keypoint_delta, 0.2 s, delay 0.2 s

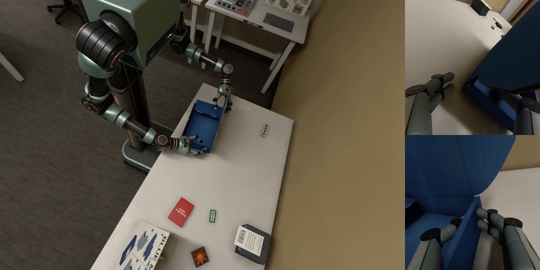R 130 900 444, 93 34 14, 8 18 -98, 9, tips 0 -11 142, 12 15 146, -12 15 146. L 239 888 690, -7 56 -82, -87 -44 -22, 70, tips 0 46 145, 12 -41 147, -12 -41 146. Base. Camera 1753, 12 86 49, 99 -14 0

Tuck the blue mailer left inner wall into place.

R498509497501495499501492517t500506498i500490496m500490497 L488499501536508498484501506t500486499i500510499m500510499 B500500500
